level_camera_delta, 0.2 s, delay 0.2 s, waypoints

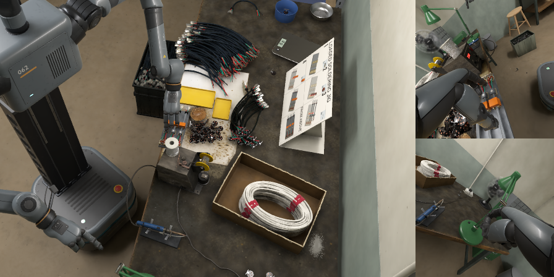R -337 1363 469, 24 96 -13, 84 -27 -47, 0, tips 35 77 94, 30 110 121, 6 40 64, -13 37 60. L -95 1512 1068, 0 100 0, -1 0 100, 71, tips 16 0 124, 28 -97 126, 6 -78 123, -14 -63 117. Base. Camera 2322, 4 84 54, 100 -4 0

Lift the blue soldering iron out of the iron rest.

R501500500499500500500t500500500i500499500m500500500r500500500 L501501500499500500525t501513498i501491497m500470502r496456504 B500500500
